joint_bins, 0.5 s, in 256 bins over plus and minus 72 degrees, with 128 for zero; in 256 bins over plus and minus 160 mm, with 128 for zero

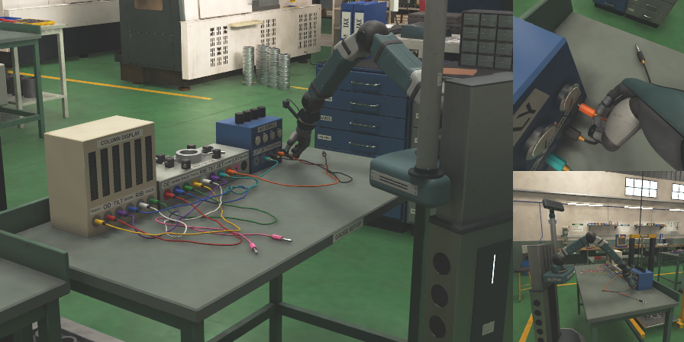R joints -3 50 87 21 84, 707 64 30, 21 61 -77, 34 -78 -53, 0, tips 17 37 106, 19 53 108, 7 43 65. Torso joints 665. Base. Camera -1464 1602 767, 80 -52 -28, -55 -84 0

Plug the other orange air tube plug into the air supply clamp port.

128 129 126 129 128 0 128 128 128 129 127 128 128 129 129 128 128 128 128
